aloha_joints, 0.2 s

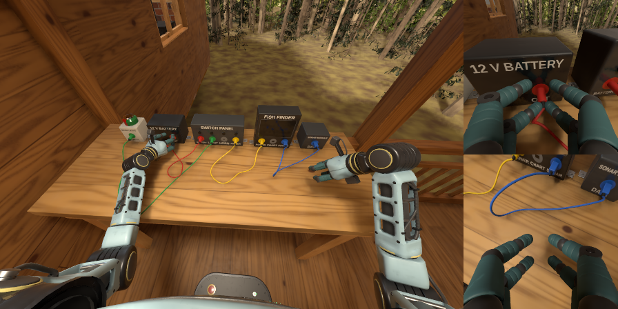R joints 10 26 8 123 42 -103 76, 481 -278 114, 44 24 -86, 47 -88 0, 20, tips 19 -18 131, 19 18 131, -19 18 131, -19 -18 131. L joints 12 12 12 88 42 -35 56, 657 350 64, 95 -10 -31, -11 -99 -1, 23, tips 19 20 131, 19 -20 131, -19 -5 130, -19 13 132. Torso joints 707. Base. Camera 133 6 566, 67 5 -74, 8 -100 0
[0.202, 0.214, 0.213, 1.529, 0.729, -0.603, 0.975, 0.21, 0.019, 0.020, 0.131, 0.019, -0.020, 0.131, -0.019, -0.005, 0.130, -0.019, 0.013, 0.132, 0.176, 0.447, 0.136, 2.140, 0.728, -1.799, 1.334, 0.18, 0.019, -0.018, 0.131, 0.019, 0.018, 0.131, -0.019, 0.018, 0.131, -0.019, -0.018, 0.131, 0.707, 0.000, 0.000, 0.000]

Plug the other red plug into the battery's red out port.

[0.195, 0.212, 0.214, 1.537, 0.727, -0.608, 0.979, 0.19, 0.019, 0.018, 0.131, 0.019, -0.018, 0.132, -0.019, -0.021, 0.132, -0.019, 0.019, 0.131, 0.175, 0.447, 0.137, 2.142, 0.729, -1.800, 1.334, 0.18, 0.019, -0.018, 0.132, 0.019, 0.018, 0.131, -0.019, 0.019, 0.131, -0.019, -0.018, 0.131, 0.707, 0.000, 0.000, 0.000]
